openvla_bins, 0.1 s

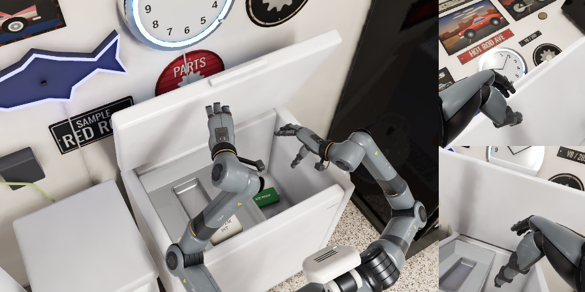R 224 8 1394, -54 35 76, -37 -92 16, 96, tips 17 -12 122, 29 106 123, 6 107 125, -18 107 121. L 7 -66 1194, -11 -18 98, 11 98 19, 45, tips 17 -16 123, 26 -77 125, 6 -78 124, -15 -78 121. Camera 1599, 0 -61 -80

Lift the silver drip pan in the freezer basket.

122 131 137 133 128 123 255 128 129 129 128 127 129 128 126 128 128 127 128 120 142 137 126 128 128 128 128 129 128 128 128 128 128 127 128 128 128 128
